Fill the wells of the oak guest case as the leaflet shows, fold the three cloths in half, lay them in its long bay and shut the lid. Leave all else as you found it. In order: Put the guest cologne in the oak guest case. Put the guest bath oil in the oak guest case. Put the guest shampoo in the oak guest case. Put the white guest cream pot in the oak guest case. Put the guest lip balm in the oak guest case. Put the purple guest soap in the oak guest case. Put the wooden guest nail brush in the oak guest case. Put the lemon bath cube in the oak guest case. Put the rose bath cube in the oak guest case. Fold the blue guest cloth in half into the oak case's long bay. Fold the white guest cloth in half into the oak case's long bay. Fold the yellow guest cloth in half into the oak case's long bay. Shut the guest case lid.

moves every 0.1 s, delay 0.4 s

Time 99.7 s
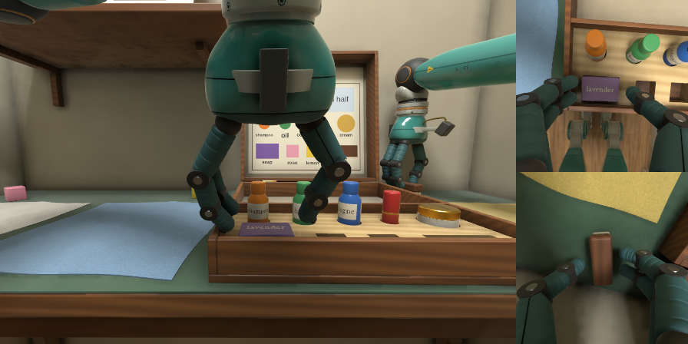C506 R589521372499600502406500465042t500470646i512529647m488529647e602471298 L504516299501593537600499499060t500539645i512463646m488460646e435455308 E500507

hold
Lm500501500
Rt500505500i500495500m500495500 L500499500t500496500i500504500m500504500
Rt500506500i500494500 L498494500t500495500i500505500m500505500
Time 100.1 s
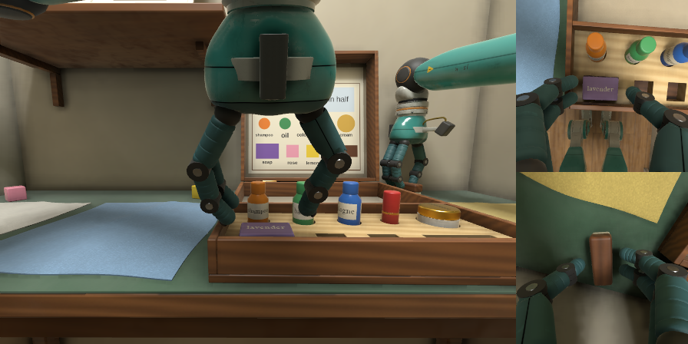C506 R589521372499600502406500465042t500470646i512529647m488529647e602471298 L504514299501593537600499499059t500538645i512463646m488462646e435454308 E500507

R501500500t500506500i500494500m500495500 L494488500500501500500t500495500i500505500m500505500
Rt500506500i500494500m500495500 L488484501501502500500t500495500i500504500m500505500
Rt500506500i500494500m500495500 L483484503502504500500t500497500i500502500m500502500
Rt500506500i500494500m500495500 L478487511503507500500t500493499i500505499m500505499
Rt500506500i500494500m500495500 L475491519503509500500t500498500i500502500m500502500
Rt500502499i500498499m500499499 L475494523503508500500t500501500i500501500
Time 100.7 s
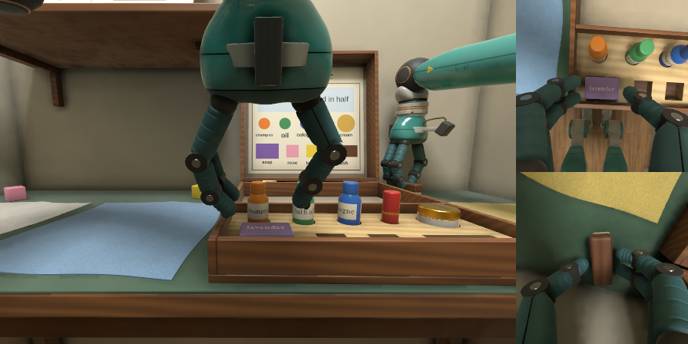C506 R589521372499600502406500465032t500475646i512524647m488525647e602471298 L503512299501593537600499498050t500534645i512467647m488466647e434453308 E500507

Rt500507497i500494497m500495498 L478497523503506500500t500502500
Rt500512495i500491496m500492497 L482498522502505500500i500499500
Rt500514494i500489496m500490497 L485499519502504500500e478501489
L488499516502503501500e482498491
